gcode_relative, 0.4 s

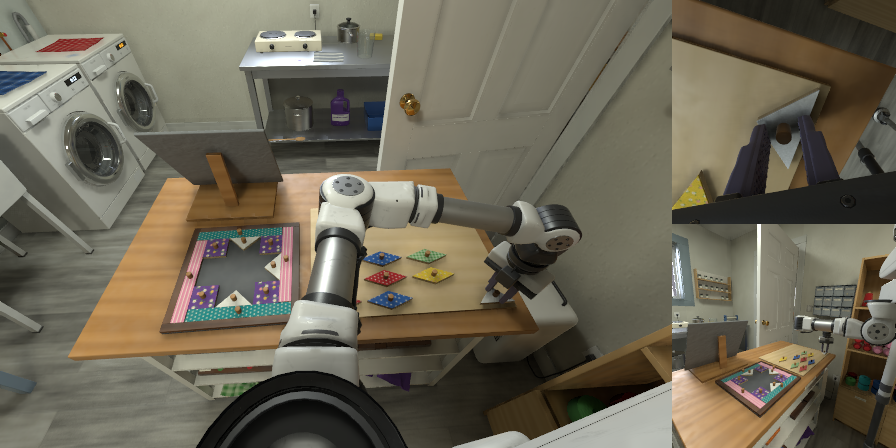R 449 -474 852, 0 0 -100, -95 -30 0, 26. Base. Camera 246 -22 1438, 65 -19 -74, -28 -96 0

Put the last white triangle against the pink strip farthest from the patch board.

G91 G1 X0.0 Y0.0 Z0.0 A0.0 B0.0 C0.0 S0.2
